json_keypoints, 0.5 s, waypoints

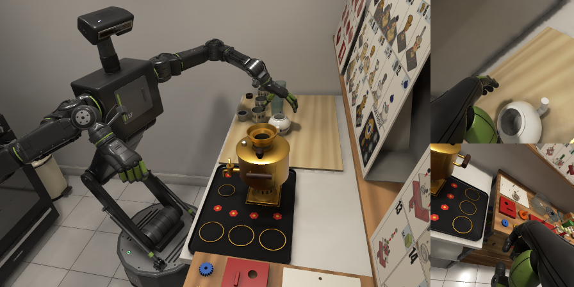R 392 -299 257, 0 0 -100, 100 0 0, 8, tips 17 31 106, 18 64 108, 7 43 74, -10 41 66, -22 39 60. L 507 439 127, -1 0 -100, -94 -33 1, 96, tips 15 23 117, 21 -117 117, 4 -117 118, -12 -118 115, -27 -112 97. Base. Camera 1024 -708 827, -51 65 -56, 83 55 -12
{"right": {"points": [392.0, -299.4, 376.9, 377.9, -299.5, 256.9, 405.4, -299.4, 256.9], "thumb": [17.5, 30.8, 106.2], "index": [17.6, 63.6, 107.8], "middle": [6.6, 43.0, 73.9], "ring": [-10.2, 40.5, 66.1], "little": [-21.7, 38.8, 59.5]}, "left": {"points": [508.0, 439.8, 246.5, 452.7, 420.2, 126.9, 562.2, 458.4, 126.2], "thumb": [14.5, 22.8, 117.0], "index": [21.1, -117.0, 117.4], "middle": [4.1, -117.4, 118.5], "ring": [-12.3, -118.0, 115.1], "little": [-27.3, -112.0, 96.7]}, "base": [0.0, 0.0, 0.000]}

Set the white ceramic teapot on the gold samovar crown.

{"right": {"points": [392.1, -299.3, 376.9, 377.8, -299.4, 257.0, 405.5, -299.3, 256.9], "thumb": [16.8, 30.7, 106.9], "index": [17.6, 63.5, 107.7], "middle": [6.6, 43.0, 74.1], "ring": [-10.2, 40.6, 66.3], "little": [-21.5, 38.8, 59.5]}, "left": {"points": [508.1, 442.1, 171.3, 452.5, 423.0, 51.7, 562.3, 460.2, 50.9], "thumb": [14.6, 23.0, 116.9], "middle": [4.1, -116.9, 118.9], "ring": [-12.2, -118.0, 115.0], "little": [-27.8, -115.0, 94.1]}}
